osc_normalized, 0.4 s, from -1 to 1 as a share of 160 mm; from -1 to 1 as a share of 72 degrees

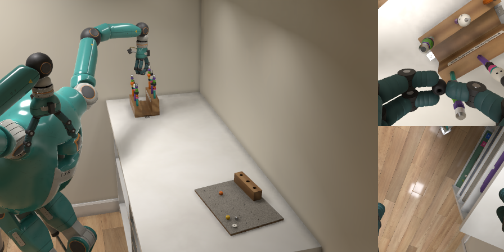R 278 -284 1166, -1 0 -100, 47 88 0, 126, tips 0 -75 146, 12 74 147, -12 74 147. L 137 745 1030, -1 -2 -100, 8 100 -2, 5, tips 0 13 130, 12 -10 130, -12 -9 131. Base. Camera 1033 -1277 1772, -27 86 -43, 95 30 0

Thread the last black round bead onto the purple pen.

[0.000, 0.000, 0.000, 0.000, 0.000, 0.000, -1.00, 0.000, 0.000, 0.000, 0.000, 0.000, 0.000, 0.000, 0.000, 0.000, -0.322, 0.120, -0.217, -0.001, 0.004, -0.020, 1.00, 0.000, 0.000, 0.000, 0.000, 0.000, 0.000, 0.000, 0.000, 0.000, 0.000, 0.000, 0.000]
